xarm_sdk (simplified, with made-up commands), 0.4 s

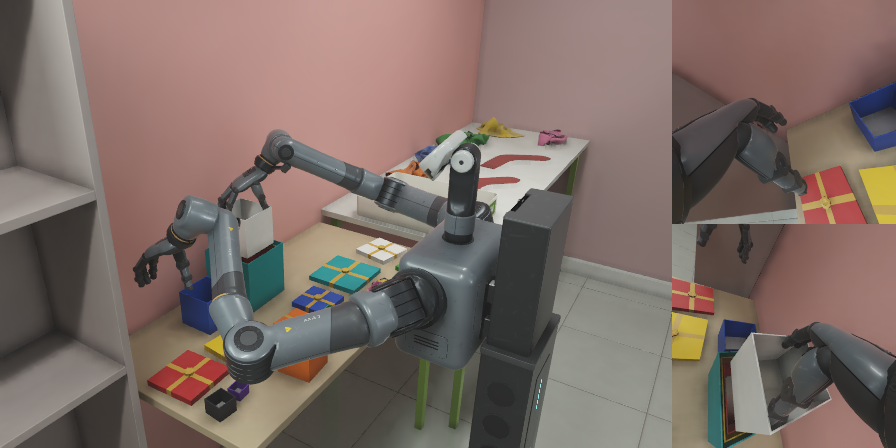R 701 -53 1022, 1 1 -100, 64 77 2, 96, tips 13 -12 122, 29 101 124, 6 119 121, -18 104 119. L 640 301 993, 0 -1 -100, -97 -23 0, 88, tips 17 6 124, 28 -99 124, 6 -99 125, -17 -99 121. Base. Camera -346 1114 1698, 49 -77 -42, -84 -54 1
right.set_servo_cartesian([701.3, -53.0, 1022.1, 179.1, 0.3, 140.4])
right.set_gripper_position(850)
right.move_thumb(12.7, -11.6, 121.9)
right.move_index(28.6, 101.4, 123.9)
right.move_middle(5.6, 119.4, 120.7)
right.move_ring(-17.7, 103.7, 119.3)
left.set_servo_cartesian([640.2, 301.2, 992.6, -179.9, -0.3, -76.7])
left.set_gripper_position(780)
left.move_thumb(16.7, 5.6, 123.9)
left.move_index(28.4, -98.9, 124.4)
left.move_middle(5.6, -99.1, 124.6)
left.move_ring(-17.3, -99.1, 120.7)
base.move(0.0, 0.0, 0.0)

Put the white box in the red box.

right.set_servo_cartesian([700.6, -49.3, 1003.4, 179.0, 0.3, 140.5])
right.move_thumb(12.6, -26.4, 115.7)
right.move_index(29.7, 109.3, 121.4)
right.move_middle(5.6, 119.6, 120.7)
right.move_ring(-18.7, 110.7, 117.2)
left.set_servo_cartesian([640.1, 301.0, 992.8, -179.9, -0.3, -76.7])
left.set_gripper_position(783)
left.move_thumb(16.8, 5.9, 124.1)
left.move_index(28.2, -99.3, 125.2)
left.move_middle(5.6, -98.9, 124.6)
left.move_ring(-17.2, -99.3, 120.8)
